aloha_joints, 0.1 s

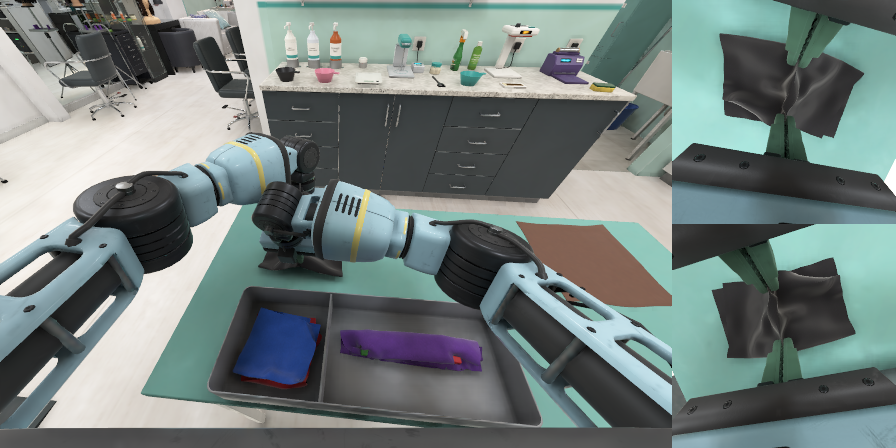R joints 96 -4 -82 73 -123 90 82, 522 91 878, 24 -1 -97, -12 -99 -2, 2. L joints 108 3 -99 41 99 -89 -150, 607 83 878, -18 1 -98, 12 99 -1, 2. Torso joints 436. Base. Head 0 46. Camera 178 0 1348, 70 0 -72, 0 -100 0
[1.881, 0.057, -1.721, 0.709, 1.731, -1.549, -2.619, 0.02, 1.667, -0.077, -1.440, 1.277, -2.152, 1.577, 1.440, 0.02, 0.436, 0.000, 0.000, 0.000, -0.001, 0.801]

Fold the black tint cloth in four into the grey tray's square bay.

[1.932, 0.118, -1.699, 0.808, 1.759, -1.584, -2.471, 0.03, 1.714, -0.043, -1.410, 1.350, -2.101, 1.611, 1.353, 0.03, 0.435, 0.000, 0.000, 0.000, -0.001, 0.801]
